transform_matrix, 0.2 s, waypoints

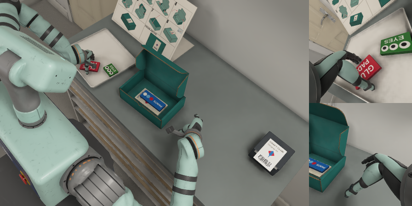R 465 -197 126, 13 51 -85, 99 0 15, 61, tips 13 -10 103, 13 89 104, 5 37 62. L 411 356 16, -1 1 -100, -80 -61 0, 74, tips 13 4 104, 18 -82 106, 4 -82 105. Base. Camera -15 -462 1110, 39 36 -85, 72 -69 4
right matrix: -0.078 0.989 0.126 0.465 0.863 0.003 0.506 -0.197 0.500 0.148 -0.853 0.126; gripper: 0.061; thumb: 0.013 -0.010 0.103; index: 0.013 0.089 0.104; middle: 0.005 0.037 0.062
left matrix: 0.606 -0.795 -0.007 0.411 -0.795 -0.606 0.006 0.356 -0.009 0.001 -1.000 0.016; gripper: 0.074; thumb: 0.013 0.004 0.104; index: 0.018 -0.082 0.106; middle: 0.004 -0.082 0.105
base: 0.000 0.000 0.000

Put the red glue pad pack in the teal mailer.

right matrix: -0.078 0.989 0.126 0.465 0.862 0.003 0.507 -0.197 0.501 0.148 -0.853 0.125
left matrix: 0.606 -0.795 -0.007 0.411 -0.795 -0.606 0.005 0.356 -0.008 0.002 -1.000 0.015; gripper: 0.073; thumb: 0.013 0.003 0.104; middle: 0.004 -0.081 0.105
